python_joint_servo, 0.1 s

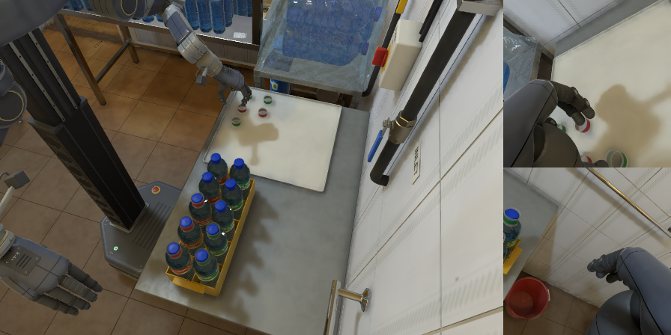R joints 88 63 -50 108 69 -97 2, 400 -430 358, 0 0 -100, 100 0 0, 96, tips 15 -12 123, 21 106 124, 4 106 125, -13 107 122, -28 104 102. L joints 90 57 -114 125 16 -77 69, 389 290 159, 0 -1 -100, -91 -42 0, 50, tips 15 -14 125, 24 -79 125, 7 -80 125, -10 -40 66, -21 -39 60. Torso joints 730. Base. Camera 790 -457 995, -23 51 -83, 92 40 -1
right.servo_j([1.538, 1.105, -0.868, 1.892, 1.204, -1.688, 0.032])
right.gripper.move(0.096)
right.move_thumb(0.015, -0.012, 0.123)
right.move_index(0.021, 0.106, 0.124)
right.move_middle(0.004, 0.106, 0.125)
right.move_ring(-0.013, 0.107, 0.122)
right.move_little(-0.028, 0.104, 0.102)
left.servo_j([1.571, 0.997, -1.983, 2.173, 0.284, -1.339, 1.210])
left.gripper.move(0.050)
left.move_thumb(0.015, -0.014, 0.125)
left.move_index(0.024, -0.079, 0.125)
left.move_middle(0.007, -0.080, 0.125)
left.move_ring(-0.010, -0.040, 0.066)
left.move_little(-0.021, -0.039, 0.060)
torso.move(0.730)
base.move(0.000, 0.000, 0.000)

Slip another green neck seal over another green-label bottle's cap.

right.servo_j([1.537, 1.106, -0.868, 1.891, 1.203, -1.687, 0.032])
left.servo_j([1.670, 0.968, -2.116, 2.081, 0.175, -1.222, 1.256])
left.gripper.move(0.051)
left.move_index(0.024, -0.080, 0.125)
left.move_little(-0.022, -0.039, 0.060)
